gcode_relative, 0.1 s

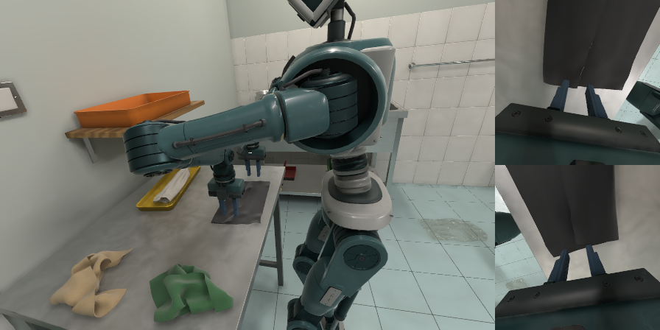R 325 -207 872, 1 0 -100, 100 -1 1, 32. L 341 59 862, 0 0 -100, -100 -1 0, 32. Base. Camera 64 645 1330, 29 -86 -42, -96 -27 -10

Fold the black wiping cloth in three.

T1 G91 G1 X-7.6 Y-1.2 Z-2.6
T2 G91 G1 X-13.2 Y-1.6 Z0.2
